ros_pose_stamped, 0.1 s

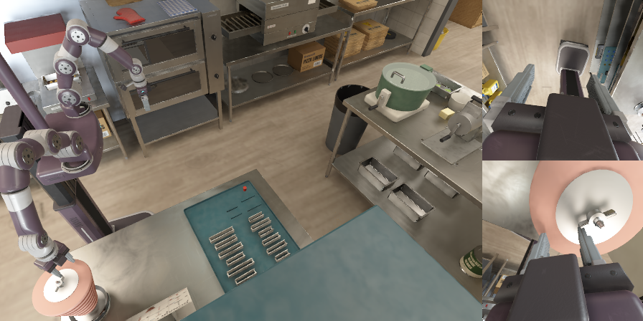R -34 -590 316, -1 0 -100, -65 -76 0, 52. L 397 186 422, 0 0 -100, 0 -100 0, 94. Base. Camera 456 -1217 1398, 22 63 -75, 94 -34 0
right_pose: {position: {x: -0.0344, y: -0.5902, z: 0.3164}, orientation: {x: 0.937, y: -0.348, z: -0.006, w: 0.000}}
right_gripper: {position: 0.0516}
left_pose: {position: {x: 0.3965, y: 0.1861, z: 0.4222}, orientation: {x: -1.000, y: 0.000, z: 0.000, w: 0.001}}
left_gripper: {position: 0.0940}
base: {forward: 0.0000, left: 0.0000, turn_left: 0.000}

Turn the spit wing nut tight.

right_pose: {position: {x: -0.0063, y: -0.6115, z: 0.3156}, orientation: {x: 0.945, y: -0.328, z: -0.005, w: -0.004}}
right_gripper: {position: 0.0515}
left_pose: {position: {x: 0.3961, y: 0.1867, z: 0.4222}, orientation: {x: -1.000, y: 0.000, z: 0.001, w: 0.000}}
base: {forward: 0.0001, left: 0.0001, turn_left: 0.000}
